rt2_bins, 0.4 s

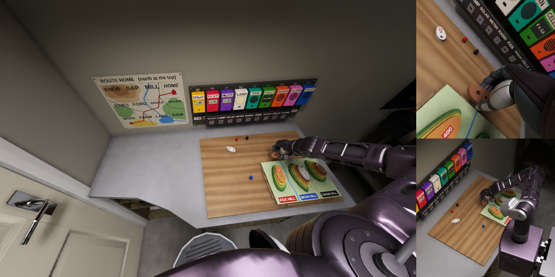R 389 -465 104, -2 -4 -100, 99 -11 -2, 27, tips 9 21 107, 20 60 106, 3 61 105, -11 69 102, -23 70 92. Base. Head -17 50. Camera 124 -26 679, 62 -19 -77, -29 -96 0

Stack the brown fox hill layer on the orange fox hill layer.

0 114 130 136 129 131 186 218 128 128 128 128 128 128 128 128 128 128 128 128 128 128 128 128 128 128 128 128
